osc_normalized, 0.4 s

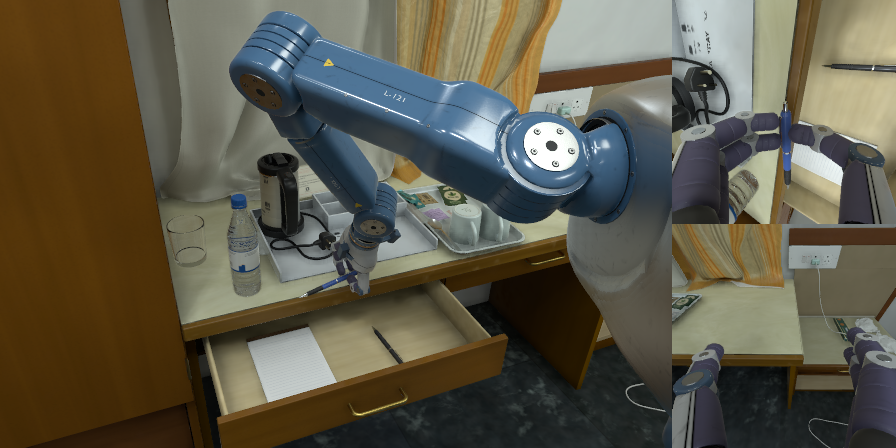R 598 -424 836, 89 28 -36, 31 -95 4, 126, tips 0 -75 146, 12 74 147, -12 74 147. L 442 390 732, 44 14 -89, -83 -32 -46, 7, tips 0 13 129, 12 -12 130, -12 -10 131. Camera -439 485 1384, 86 -7 -51, -8 -100 0

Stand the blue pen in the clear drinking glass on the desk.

[0.000, 0.000, 0.000, 0.000, 0.000, 0.000, -1.00, 0.000, 0.000, 0.000, 0.000, 0.000, 0.000, 0.000, 0.000, 0.000, 0.253, 0.145, 0.282, -0.084, -0.194, 0.384, 1.00, 0.000, 0.000, 0.000, 0.000, 0.000, 0.000, 0.000, 0.000, 0.000]
